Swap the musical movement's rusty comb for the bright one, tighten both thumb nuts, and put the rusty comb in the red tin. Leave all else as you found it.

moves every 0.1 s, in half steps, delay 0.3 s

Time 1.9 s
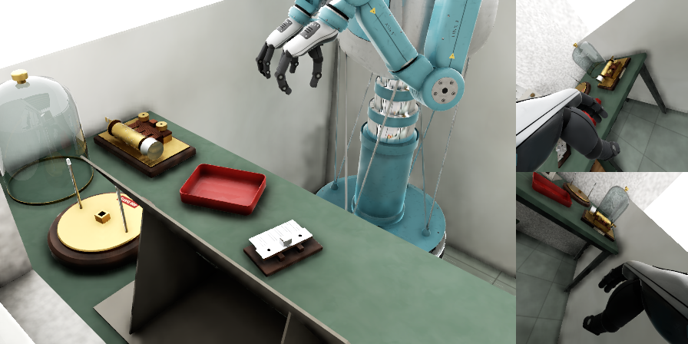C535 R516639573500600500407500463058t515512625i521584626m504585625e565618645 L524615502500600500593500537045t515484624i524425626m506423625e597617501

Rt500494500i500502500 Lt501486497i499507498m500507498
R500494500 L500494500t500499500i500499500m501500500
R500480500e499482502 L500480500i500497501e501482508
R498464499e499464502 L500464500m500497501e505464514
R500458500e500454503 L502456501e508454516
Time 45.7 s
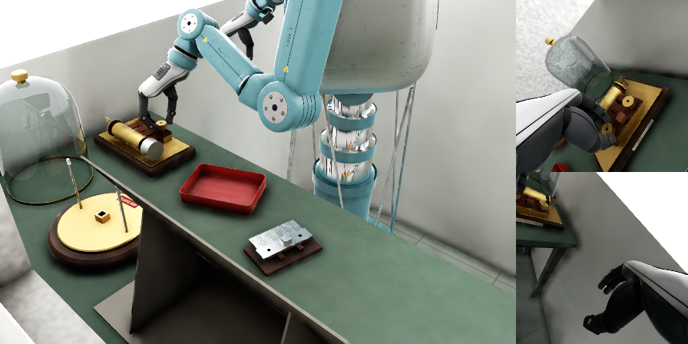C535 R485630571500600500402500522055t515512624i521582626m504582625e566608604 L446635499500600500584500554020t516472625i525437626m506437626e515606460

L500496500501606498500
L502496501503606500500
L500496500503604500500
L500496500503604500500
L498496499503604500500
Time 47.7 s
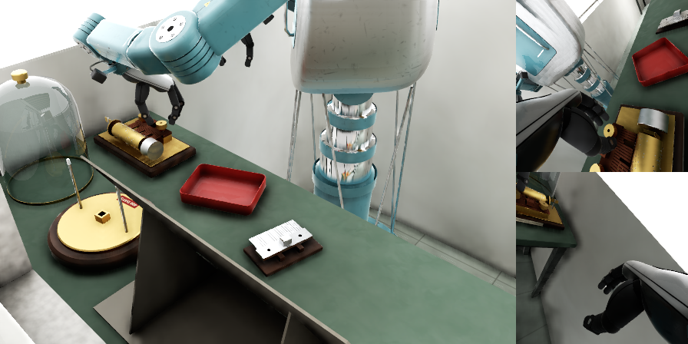C535 R485630571500600500402500522055t515512624i521582626m504582625e566608604 L446634499500600501401500488032t515477624i524430626m506430625e470573452

hold
hold
hold
Lt500497500i500504499m500501500
Lt500494500i500507499m500505500
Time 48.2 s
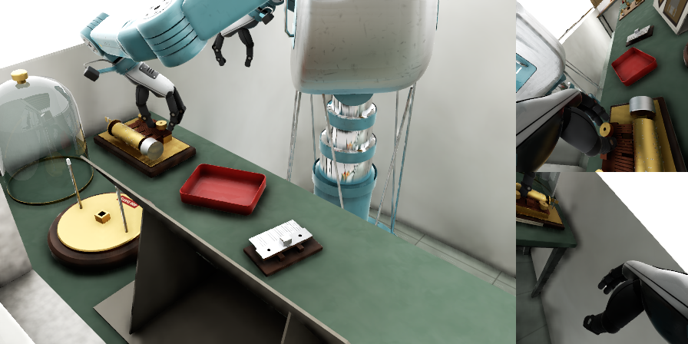C535 R485630571500600500402500522055t515512624i521582626m504582625e565608604 L446636499500600500401500510032t515477624i524430626m506430625e466569455

Lt500494500i500506500
Lt500495500i500504500m500505500
Lt500500499i500505500m500505500
Lt500501500i500505500m500505500
Li499500500m500505500
Lt501493499i499502499m500501499
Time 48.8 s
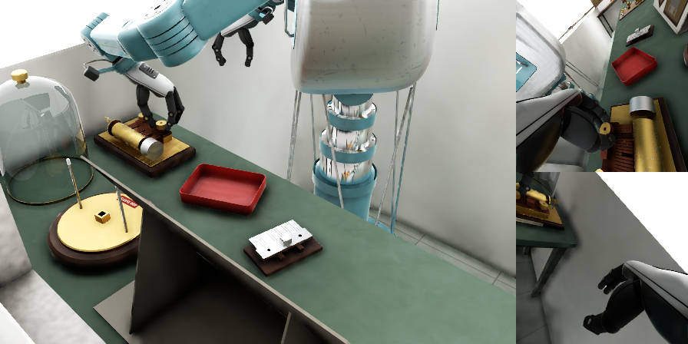C535 R485630571500600500402500522055t515512624i521582626m504582625e565608604 L446636499500600500401500510020t515471625i524437625m506436625e466569455

Lt502484496i499506498m500504498
Lt502483495i499508497m500505497
L500500500500498500500t501487496
L500500500500466500500t501487496m500506497
L502500501500426500500i499508498
L500498500501402498500
L500498500503396500500
L500498500502394501500t502485496m499506498e548498419
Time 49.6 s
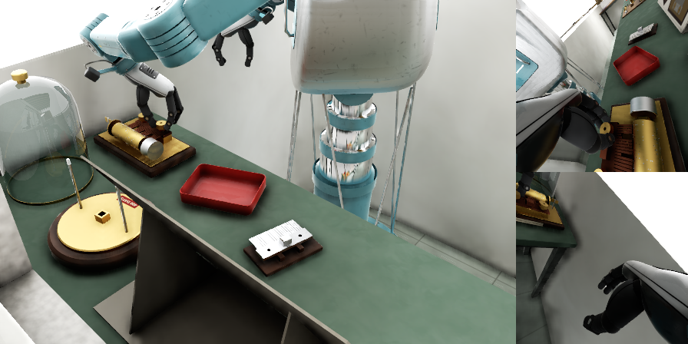C535 R485630571500600500402500522055t515512624i521582626m504582625e565608604 L446636499500600500400500501017t515470624i524438625m507438625e467569454

L500498500500396500500t502486496
L500498500500396500500t503484495i498508497m499507497
L500498500500396500500t503483495i498509497m500508497
L500498500502400501500t503481494i498510497m500509497
L498498499502404501500
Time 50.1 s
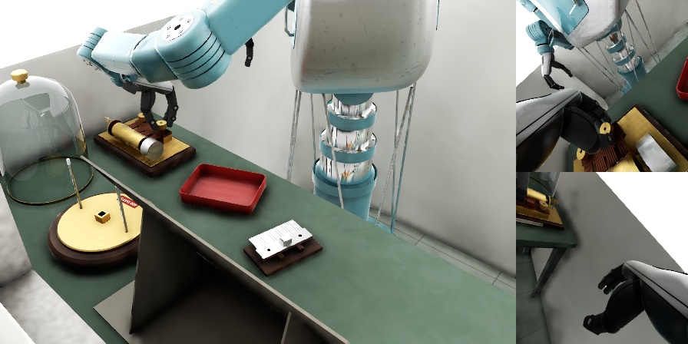C535 R485630571500600500402500522055t515512624i521582626m504582625e566608604 L446636499500600500439500421017t514470624i525439625m506438625e478570435

L500498500500408500500
L502498501501410498500i497511496m499509496e551520476
L503498502502410501500e569560494
L502498501500404500500e576584515
L500498500500396500500
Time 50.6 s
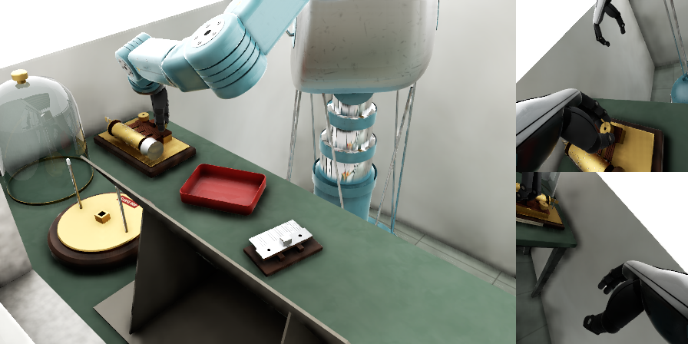C535 R485630571500600500402500522055t515512624i521582626m504582625e566608604 L446636499500600499524499403016t515469624i525438626m506438625e491566421

L498500499499392502500
L498500499499392502500
L498500499497394500500
L501500498497394500500
L500500500497394500500
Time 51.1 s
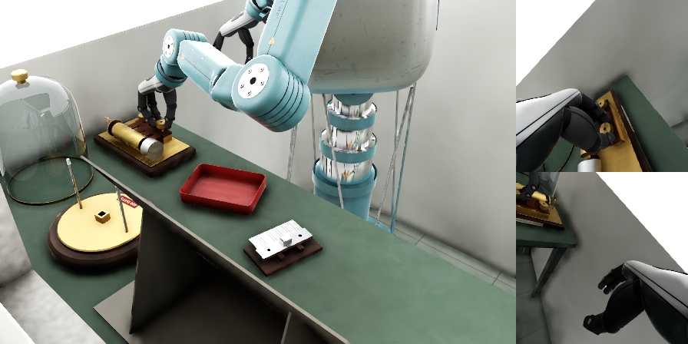C535 R485630571500600500402500522055t515512624i521582626m504582625e566608604 L446635499501600501590500457016t515469624i524439625m505439625e507585426

L502500501498406499500
L502500501497444498500
hold
hold
Lt500481494m500507497
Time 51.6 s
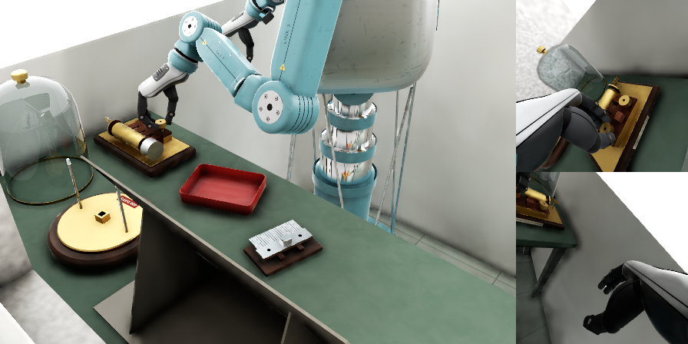C535 R485630571500600500402500522055t515512624i521582626m504582625e566608604 L446635499499600502589500546016t516470624i524439625m505439625e513604454

L502500501
hold
L502500501
hold
hold
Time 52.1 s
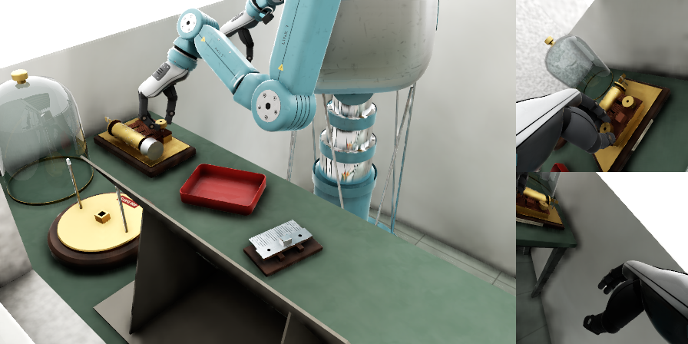C535 R485630571500600500402500522055t515512624i521582626m504582625e566608604 L446635499500600500584500554016t516469624i524439625m505439625e513605457

L508478499500510500500e494494481
L519458494500526500500
L551462478500556500500
L581480466500584500500
L600492460500598500500e557394320
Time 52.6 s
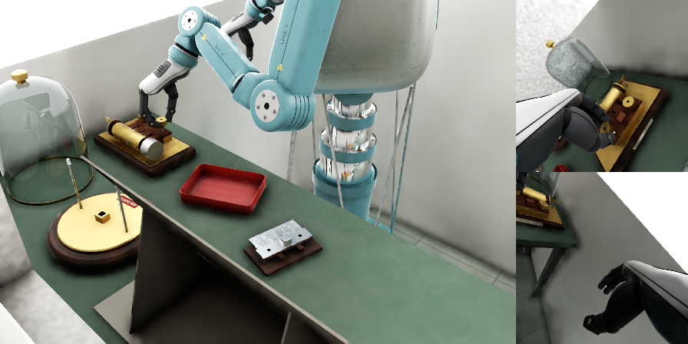C535 R485630571500600500402500522055t515512624i521582626m504582625e566608604 L447632499500600500587500549015t515469624i524439625m505439625e512604456

L602504461500602500500e537350323
L591532468501604498500
L572560477502602497500
L542576487502594497500
L516578492501580498500
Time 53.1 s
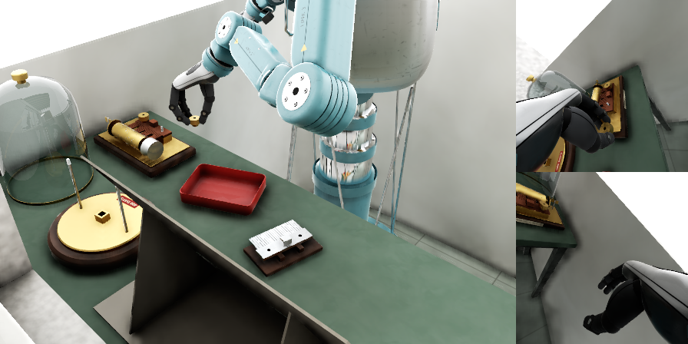C535 R485630571500600500402500522055t515512624i521582626m504582625e566608604 L469629490499600499596501473015t515469624i524439625m505439625e523584420

L501564496500552500500
L497546498500526500500
L497524500t500483494
hold
hold
